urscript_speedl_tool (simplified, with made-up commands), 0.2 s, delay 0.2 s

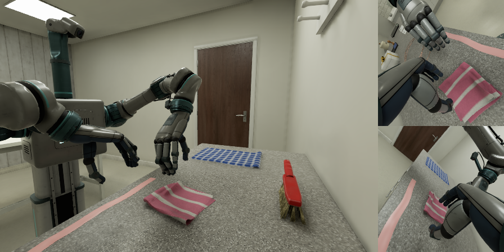R -180 161 410, 27 96 9, 64 -25 73, 60, tips 15 10 122, 21 85 123, 4 85 123, -12 85 120, -28 86 105. L -37 160 454, 26 96 9, 64 -24 73, 60, tips 15 -10 122, 21 -85 123, 4 -85 123, -13 -85 119, -27 -87 105. Camera 1193, 0 13 99, 100 0 0

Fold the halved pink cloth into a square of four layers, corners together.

right: speedl(in_tool([0.026, -0.155, -0.072, 0.13, 0.00, -0.04]), a=5)
right: rq_move(90)
right: set_thumb([0.000, 0.000, 0.000])
right: set_index([0.000, 0.000, 0.000])
right: set_middle([0.000, 0.000, 0.000])
right: set_ring([0.000, 0.000, 0.000])
right: set_little([0.000, 0.000, 0.000])
left: speedl(in_tool([0.083, 0.166, -0.029, 0.15, -0.01, -0.02]), a=5)
left: rq_move(91)
left: set_thumb([0.000, 0.000, 0.000])
left: set_index([0.000, 0.000, 0.000])
left: set_middle([0.000, 0.000, 0.000])
left: set_ring([0.000, 0.000, 0.000])
left: set_little([0.000, 0.000, 0.000])
